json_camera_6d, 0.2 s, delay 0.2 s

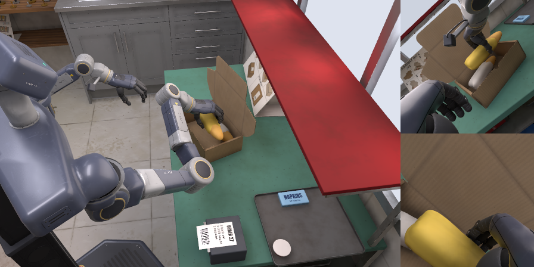R 38 -47 1236, 27 70 66, 88 -46 13, 48, tips 15 14 124, 21 77 125, 4 78 125, -12 78 122, -28 73 109. L -263 -133 1268, 27 66 70, -96 23 16, 47, tips 15 -16 125, 21 -78 125, 3 -77 125, -12 -78 122, -28 -80 109. Base. Camera 982, -1 -70 -72
{"right": {"position": [0.038, -0.047, 1.236], "rotation": [-0.396, -0.544, 0.739, 0.877, -0.462, 0.131], "gripper": 0.048, "thumb": [0.015, 0.014, 0.124], "index": [0.021, 0.077, 0.125], "middle": [0.004, 0.078, 0.125], "ring": [-0.012, 0.078, 0.122], "little": [-0.028, 0.073, 0.109]}, "left": {"position": [-0.263, -0.133, 1.268], "rotation": [0.052, 0.719, -0.693, -0.960, 0.226, 0.163], "gripper": 0.047, "thumb": [0.015, -0.016, 0.125], "index": [0.021, -0.078, 0.125], "middle": [0.003, -0.077, 0.125], "ring": [-0.012, -0.078, 0.122], "little": [-0.028, -0.080, 0.109]}, "base": [0.000, 0.000, 0.000]}

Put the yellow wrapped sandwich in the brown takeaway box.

{"right": {"position": [0.016, -0.071, 1.260], "rotation": [-0.398, -0.552, 0.733, 0.879, -0.457, 0.134], "gripper": 0.033, "thumb": [0.015, 0.035, 0.120], "index": [0.020, 0.066, 0.124], "middle": [0.004, 0.071, 0.124], "ring": [-0.013, 0.075, 0.121], "little": [-0.028, 0.073, 0.109]}, "left": {"position": [-0.264, -0.133, 1.268], "rotation": [0.052, 0.719, -0.693, -0.960, 0.227, 0.163], "gripper": 0.047, "thumb": [0.014, -0.016, 0.124], "index": [0.021, -0.078, 0.125], "middle": [0.003, -0.078, 0.125], "ring": [-0.012, -0.078, 0.122], "little": [-0.028, -0.080, 0.109]}, "base": [0.000, 0.000, 0.000]}
